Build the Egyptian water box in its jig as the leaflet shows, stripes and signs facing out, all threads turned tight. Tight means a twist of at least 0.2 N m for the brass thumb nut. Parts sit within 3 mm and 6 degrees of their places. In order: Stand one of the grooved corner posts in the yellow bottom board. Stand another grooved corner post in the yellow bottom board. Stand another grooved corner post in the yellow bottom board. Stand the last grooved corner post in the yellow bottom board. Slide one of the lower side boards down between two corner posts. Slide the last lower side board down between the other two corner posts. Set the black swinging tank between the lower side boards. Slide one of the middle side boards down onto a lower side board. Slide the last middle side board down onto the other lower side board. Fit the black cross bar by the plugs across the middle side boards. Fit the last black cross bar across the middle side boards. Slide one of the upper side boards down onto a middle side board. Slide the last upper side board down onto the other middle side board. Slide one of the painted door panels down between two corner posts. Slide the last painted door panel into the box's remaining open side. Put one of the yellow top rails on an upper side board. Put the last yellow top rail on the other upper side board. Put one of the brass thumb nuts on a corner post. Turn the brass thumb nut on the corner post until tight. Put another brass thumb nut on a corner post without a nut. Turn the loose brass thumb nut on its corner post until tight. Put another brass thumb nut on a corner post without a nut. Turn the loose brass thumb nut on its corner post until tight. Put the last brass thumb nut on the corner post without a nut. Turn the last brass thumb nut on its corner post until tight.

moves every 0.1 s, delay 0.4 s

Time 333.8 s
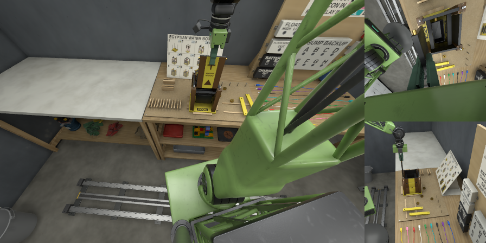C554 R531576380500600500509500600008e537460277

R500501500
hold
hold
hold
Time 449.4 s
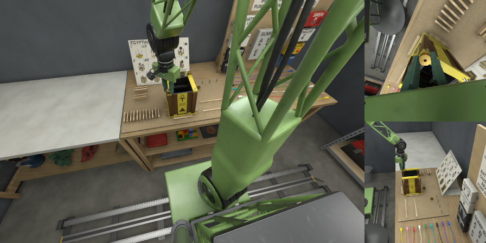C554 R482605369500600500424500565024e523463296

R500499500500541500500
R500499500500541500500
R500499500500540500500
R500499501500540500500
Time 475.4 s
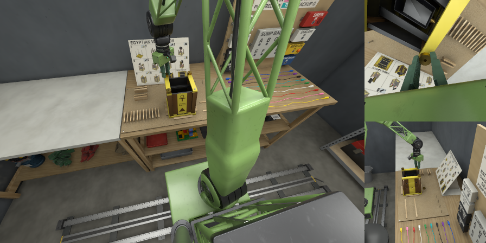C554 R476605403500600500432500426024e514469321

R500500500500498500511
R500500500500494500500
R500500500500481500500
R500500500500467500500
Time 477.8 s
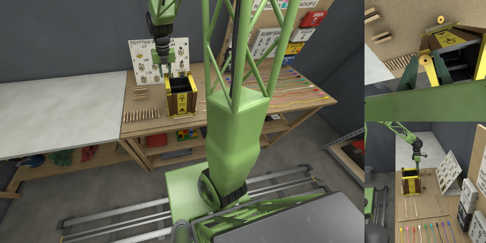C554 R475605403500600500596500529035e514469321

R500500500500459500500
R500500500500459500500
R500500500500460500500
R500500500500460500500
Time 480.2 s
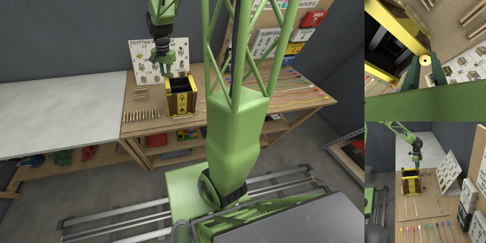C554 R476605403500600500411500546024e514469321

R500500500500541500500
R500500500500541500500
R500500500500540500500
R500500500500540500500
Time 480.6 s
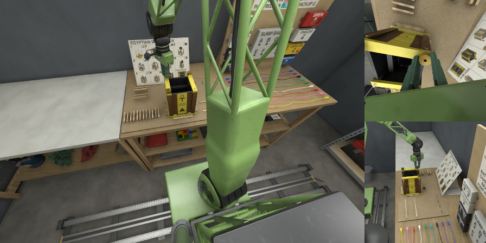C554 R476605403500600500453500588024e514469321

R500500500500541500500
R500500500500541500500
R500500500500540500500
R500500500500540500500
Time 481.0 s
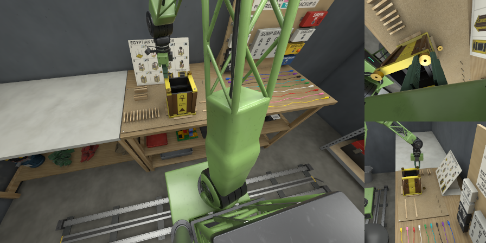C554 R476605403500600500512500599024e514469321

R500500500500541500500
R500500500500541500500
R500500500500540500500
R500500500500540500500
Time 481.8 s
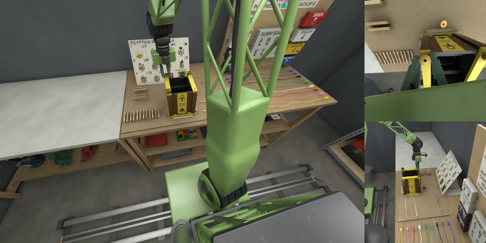C554 R476605403500600500597500522024e514469321

R500500500500540500500
R500500500500541500500
R500500500500541500500
R500500500500540500500
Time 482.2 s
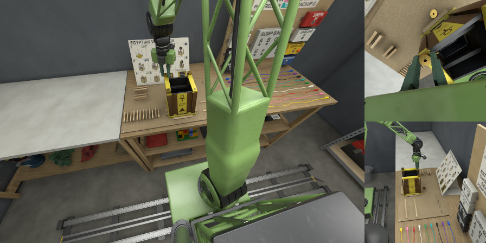C554 R475605403500600500593500463024e514469321

R500500500500540500500
R500500500500540500500
R500500500500540500500
R500500500500541500500
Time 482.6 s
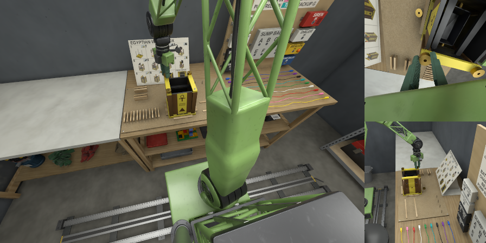C554 R475605403500600500555500416024e514469321

R500500500500541500500
R500500500500540500500
R500500500500540500500
R500500500500540500500
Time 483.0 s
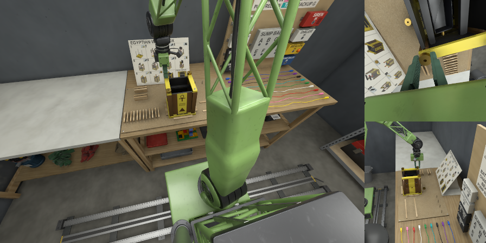C554 R475605403500600500497500400024e514469321

R500500500500532500500
R500500500500522500500
R500500500500512500500
hold
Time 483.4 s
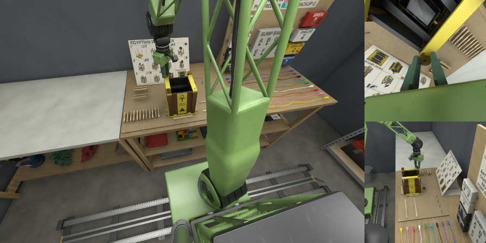C554 R475605403500600500440500420024e514469321

hold
R500500500500498500511
R500500500500494500500
R500500500500481500500
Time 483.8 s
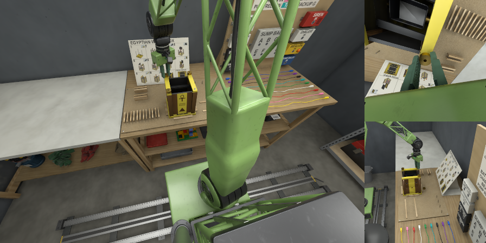C554 R475605403500600500425500434024e514469321

R500500500500467500500
R500500500500461500500
R500500500500460500500
R500500500500460500500
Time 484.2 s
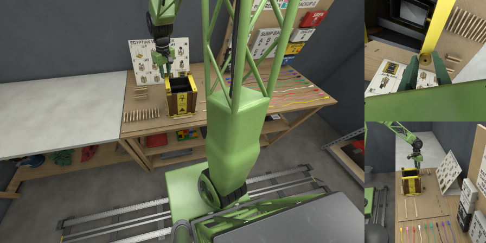C554 R475605403500600500434500425035e514469321

R500500500500459500500
R500500500500459500500
R500500500500460500500
R500500500500460500500
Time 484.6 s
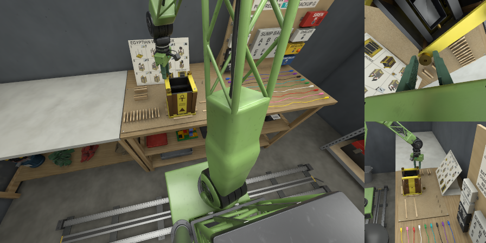C554 R475605403500600500488500401035e514469321

R500500500500460500500
R500500500500460500500
R500500500500459500500
R500500500500459500500
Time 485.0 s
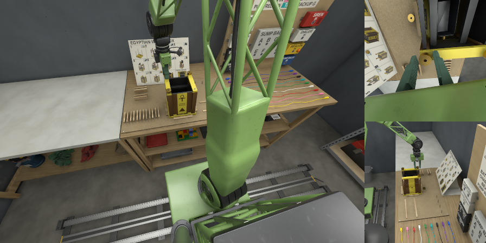C554 R475605403500600500547500412035e514469321

R500500500500460500500
R500500500500460500500
R500500500500460500500
R500500500500460500500
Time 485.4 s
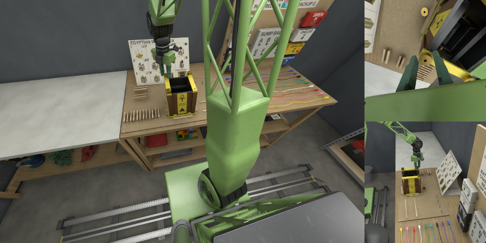C554 R475605403500600500589500455035e514469321

R500500500500459500500
R500500500500459500500
R500500500500460500500
R500500500500460500500
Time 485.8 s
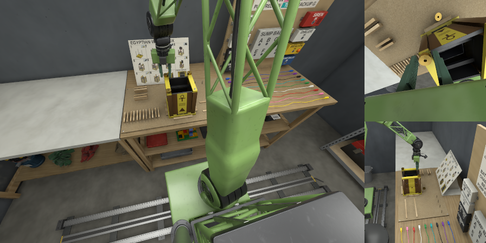C554 R475605403500600500599500514035e514469321

R500500500500460500500
R500500500500460500500
R500500500500459500500
R500500500500459500500
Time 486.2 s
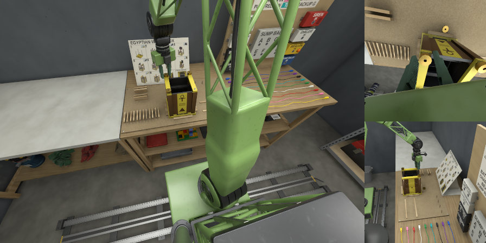C554 R475605403500600500573500568035e514469321

R500500500501460500500
R500500500501460500500
R500500500500460500500
R500500500500460500500
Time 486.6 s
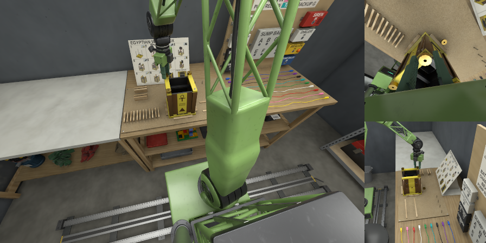C554 R475605403500600500521500598035e514469321

R500500500500459500500
R500499500500459500500
R500500501500460500500
R501500500500460500500
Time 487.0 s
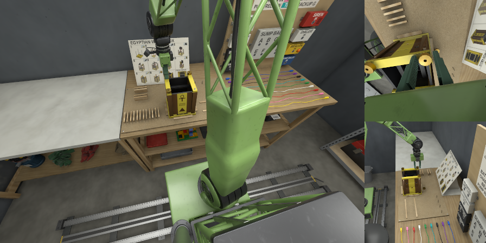C554 R475605403500600500462500592035e514469321

R500500500500460500500
R500500500500461500500
R500500500500469500500
R500500500500479500479
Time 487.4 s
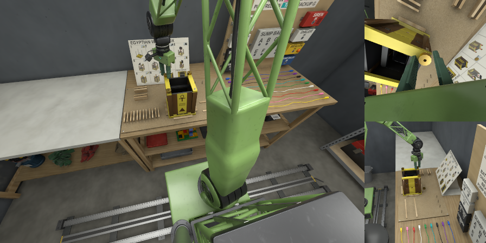C554 R476605403500600500415500553035e514469321

R500501500
R500501499501501500500
R500501500500517500500
R500501499500532500500
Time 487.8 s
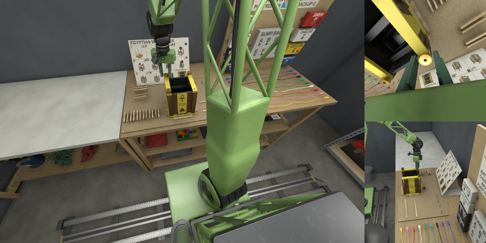C554 R476605403500600500400500510032e514469322

R500501500500540500500
R500501500500541500500
R500501500500541500500
R500501500500542500500
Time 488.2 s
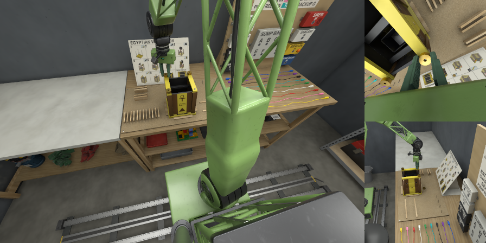C554 R476605403500600500405500531024e514469321

R500501500500542500500
R500501500500541500500
R500501500500541500500
R500501500500541500500
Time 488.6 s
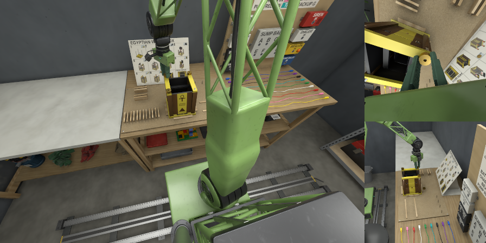C554 R476605403500600500440500580024e514469321

R500501500500541500500
R500501501500541500500
R500501501500541500500
R500501501500541500500
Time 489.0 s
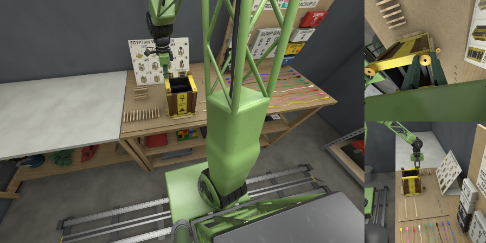C554 R476605403500600500497500600024e514469321

R500501501500541500500
R500501501500542500500
R500501501500542500500
R500500501500541500500
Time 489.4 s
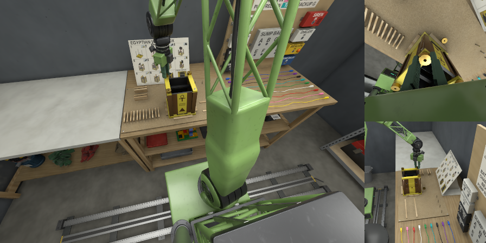C554 R476605403500600500554500584024e514469321

R500500501500541500500
R500500501500541500500
R500500501500541500500
R500500501500541500500
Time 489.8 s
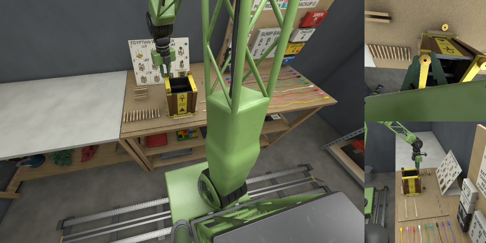C554 R476605403500600500593500538024e514469321

R500500501500542500500
R501500501500542500500
R501500501500541500500
R501500501500541500500
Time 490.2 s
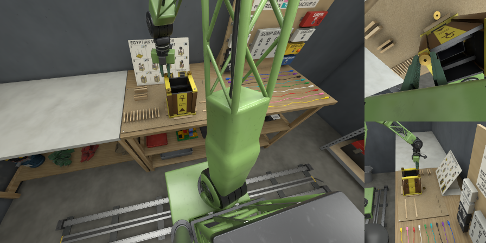C554 R475605403500600500598500478024e514469321

R500500501500541500500
R500500501500541500500
R501500500500541500500
R501500500500541500500
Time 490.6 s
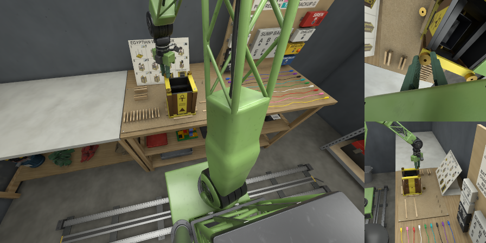C554 R475605403500600500567500426024e514469321

R501500500500541500500
R501500500500541500500
R501500500500542500500
R501500500500542500500
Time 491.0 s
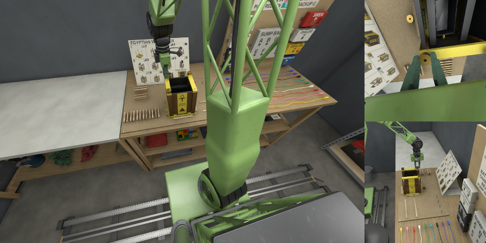C554 R475605403500600500513500401024e514469321

R501500500500540500500
R501500500500533500500
R501500500500523500500
R501500500500512500500
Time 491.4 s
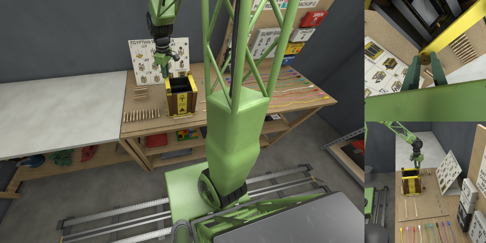C554 R475605403500600500453500412024e514469321

R500500500500505500500
hold
hold
R501500500500498500511
